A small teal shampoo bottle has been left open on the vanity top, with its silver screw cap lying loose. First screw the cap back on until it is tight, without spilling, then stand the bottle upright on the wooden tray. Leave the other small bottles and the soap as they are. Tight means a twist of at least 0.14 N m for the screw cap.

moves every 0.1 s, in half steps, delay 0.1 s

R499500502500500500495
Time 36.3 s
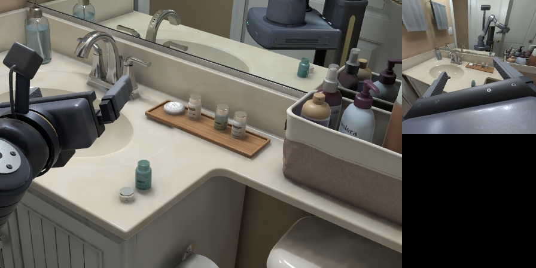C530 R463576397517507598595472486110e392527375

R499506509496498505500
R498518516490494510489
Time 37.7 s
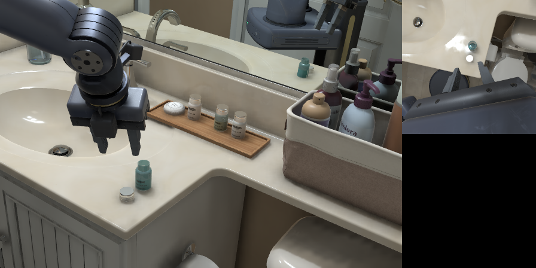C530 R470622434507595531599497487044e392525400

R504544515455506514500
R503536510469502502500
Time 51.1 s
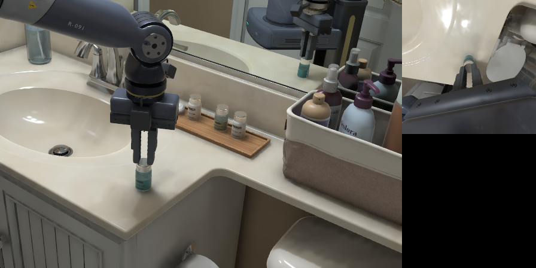C530 R479635449500600501600500490014e410539418

R498534499499518502500
R498536499499542502500
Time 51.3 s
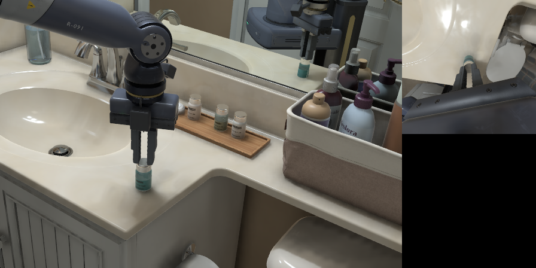C530 R479635449501600501599499488014e410539418

R498536499499568502500
R498536499499578502500
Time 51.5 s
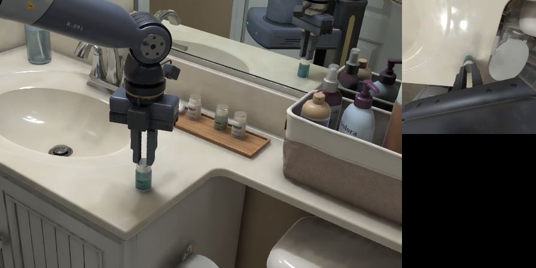C530 R479635449501600501597499474014e410539418

R498536499498574503500
R497536498498548503500
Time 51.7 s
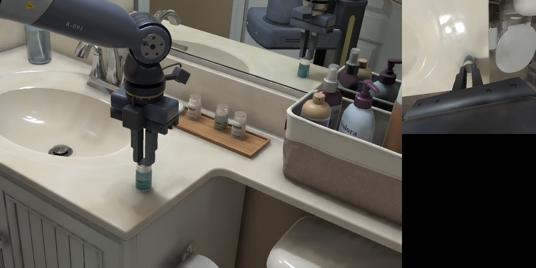C530 R479635449501600501585499448014e410539418

hold
hold
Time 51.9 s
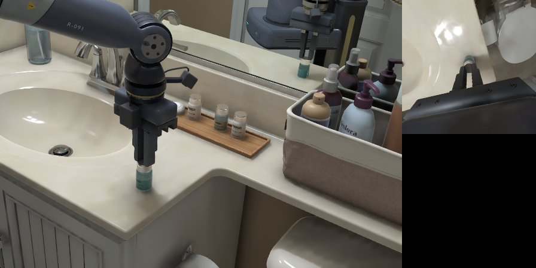C530 R479635449501600501574500433014e410539418

hold
R496516499
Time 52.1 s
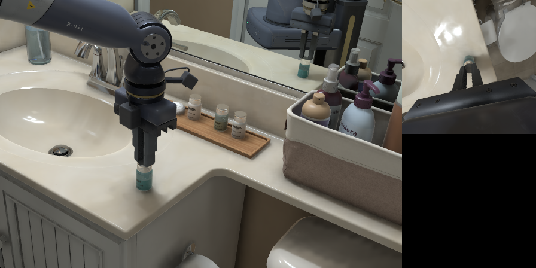C530 R479635449501600501573500432014e410539418

R496500499500502503526
R495494496509500494500
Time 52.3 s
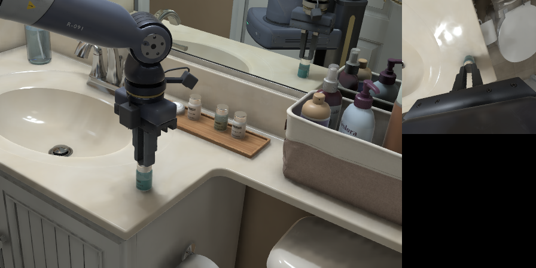C530 R479635449501600501573500432014e410539418

R495490496519494484500
R494488495530488475500
